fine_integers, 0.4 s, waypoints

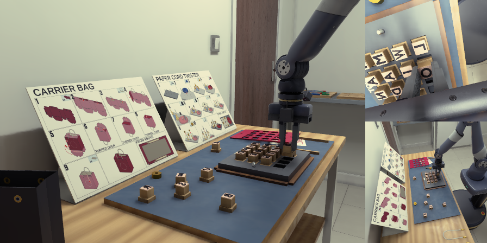R 390 -128 77, -1 0 -100, -100 0 1, 22. Base. Camera 154 784 337, 54 -82 -20, -84 -55 -1
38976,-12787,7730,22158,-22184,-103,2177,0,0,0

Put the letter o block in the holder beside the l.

38976,-12736,7551,22157,-22186,-110,0,-12,3,3
